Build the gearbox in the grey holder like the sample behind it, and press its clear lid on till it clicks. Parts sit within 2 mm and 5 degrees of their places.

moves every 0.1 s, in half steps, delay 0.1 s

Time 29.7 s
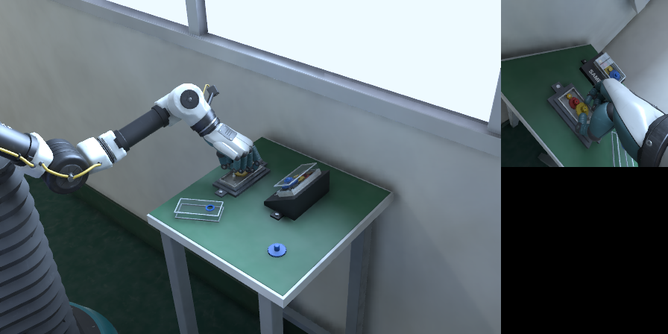C536 R482706527506600498594494465010t517529606i518565607m507543569r490540559l478540553e387676500

R498478496i500499500r500500502
R501462490r500500502
R511458462r500500502
R521466429r500500502
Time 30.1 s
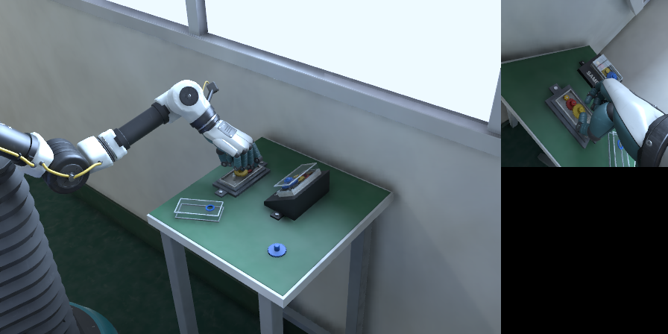C536 R483702526506600498594494465009t517529606i518564608m507543573r490540563l479539559e387676500

R525482409m499500501r500500502
R524496402r500500502
R525506400
R524510402
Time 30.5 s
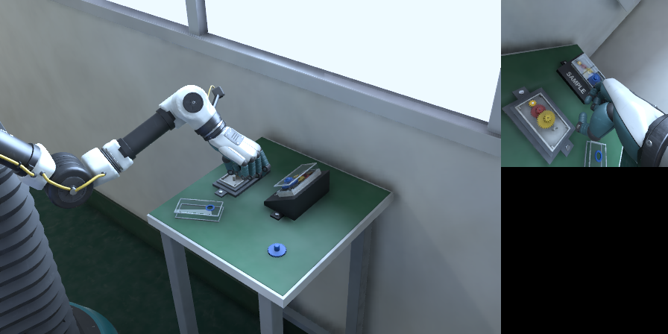C536 R488699509506600498594494465009t517530606i518564608m506543574r490540565l479539559e392678487

R525512404
R527514403
R528514405
R529512407
